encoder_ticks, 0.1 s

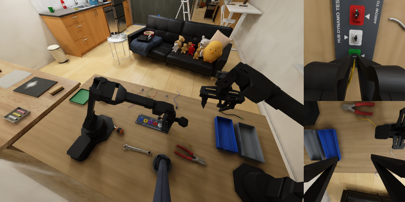R joints 60 7 72 -5 103 59, 265 -148 274, 6 -8 -99, 0 100 -8, 66. L joints 69 29 88 -1 64 -20, 225 37 23, 1 1 -100, 100 0 1, 7. Camera -88 25 663, 59 21 -78, 33 -94 0
2735,2126,2867,1986,3225,2716,66,2839,2377,3048,2038,2773,1817,7

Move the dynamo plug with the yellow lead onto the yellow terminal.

2735,2126,2867,1986,3225,2716,66,2839,2375,3047,2038,2776,1817,0
